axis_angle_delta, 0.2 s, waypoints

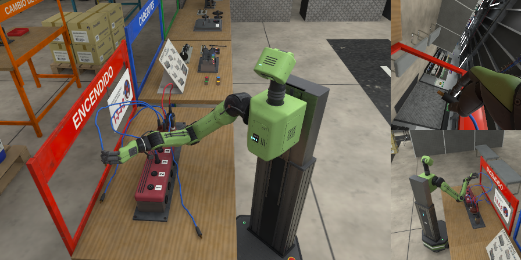R 625 -412 308, 67 -73 -11, 73 65 20, 9, tips 16 33 125, 24 58 126, 3 57 125, -13 52 122. Base. Camera 969 584 1149, -52 -62 -59, -75 66 -3

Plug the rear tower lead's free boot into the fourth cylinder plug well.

position: -1.8 0.6 1.7; rotation: -0.87 0.40 -0.28 5.3; gripper: 0.0; thumb: 0.3 3.4 -1.5; index: -0.4 -1.9 -0.9; middle: 0.1 -1.0 -0.5; ring: 0.1 -0.5 -0.2
base: 0.0 0.0 0.0
